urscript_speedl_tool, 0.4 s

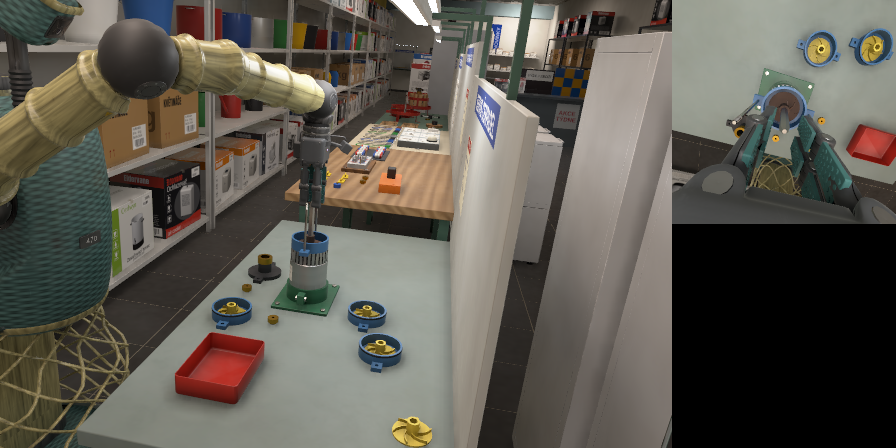R -32 351 1233, 0 100 0, -20 -1 -98, 31. Base. Camera 1359, 2 32 95, 100 -7 0

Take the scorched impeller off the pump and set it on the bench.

speedl(in_tool([-0.002, 0.001, 0.175, 0.00, -0.01, 0.01]), a=5)
rq_move(184)
set_base([0.000, 0.000, 0.000])
